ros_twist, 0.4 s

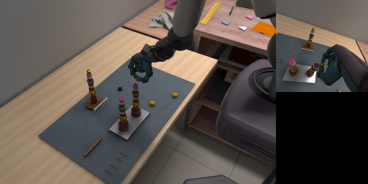R 465 46 952, 5 25 -97, 98 -21 0, 3, tips 18 34 106, 19 58 108, 6 45 63, -10 43 56, -22 42 51. Base. Camera 60 566 1512, 45 -58 -68, -79 -61 -1

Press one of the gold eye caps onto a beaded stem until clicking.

twist: {linear: {x: 0.004, y: 0.020, z: -0.003}, angular: {x: 0.00, y: 0.00, z: -0.08}}
gripper: {position: 0.000}
thumb: {thumb_x: 0.000, thumb_y: 0.000, thumb_z: 0.000}
index: {index_x: 0.000, index_y: -0.003, index_z: -0.003}
middle: {middle_x: 0.000, middle_y: 0.000, middle_z: 0.000}
ring: {ring_x: 0.000, ring_y: 0.000, ring_z: 0.000}
little: {little_x: 0.000, little_y: 0.000, little_z: 0.000}
cmd_vel: {linear: {x: 0.000, y: 0.000}, angular: {z: 0.000}}
